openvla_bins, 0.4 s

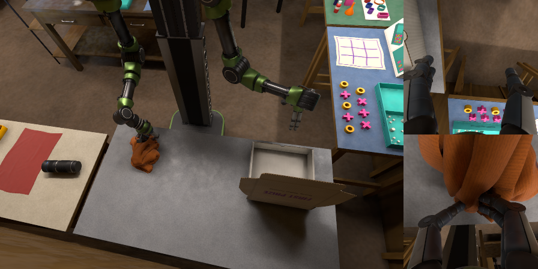R -285 23 1259, 9 47 88, -98 -9 15, 22, tips 0 -18 142, 12 21 145, -12 21 144. L 469 -98 1162, 9 47 88, 15 -88 45, 126, tips 0 75 145, 12 -74 147, -12 -74 147. Base. Camera 1943, -9 -47 -88

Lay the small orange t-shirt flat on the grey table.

128 128 128 128 128 128 74 128 119 130 128 136 130 128 135 130 128 128 128 128 128 128 255 128 128 128 128 128 128 128 128 128 128 128 128
